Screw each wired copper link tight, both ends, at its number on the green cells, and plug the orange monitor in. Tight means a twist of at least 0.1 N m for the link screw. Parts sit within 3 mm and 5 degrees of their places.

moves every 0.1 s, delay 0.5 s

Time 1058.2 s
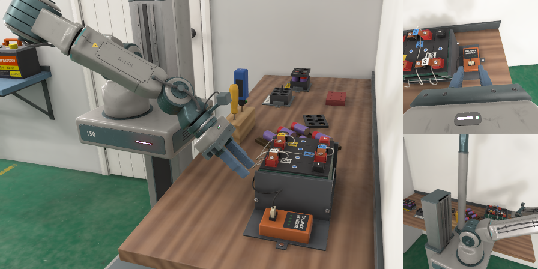C524 R518610445566570475464501407035e404523472

hold
hold
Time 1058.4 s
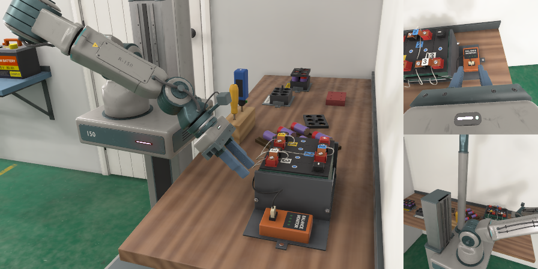C524 R518610445566570475464501407035e404523472

done
